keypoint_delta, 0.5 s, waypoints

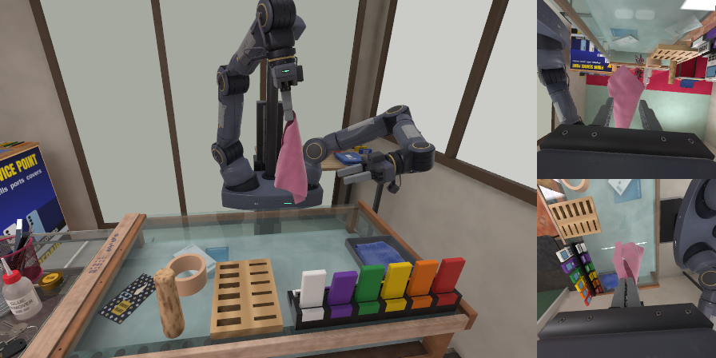R 54 104 652, 18 98 1, -6 0 100, 2. L 228 277 665, -96 26 -7, 7 0 -100, 45. Base. Camera 1405, 1 40 92, 100 -2 0

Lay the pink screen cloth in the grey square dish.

R500500505493500487505500495 L492504504498499511500498491 B500500500
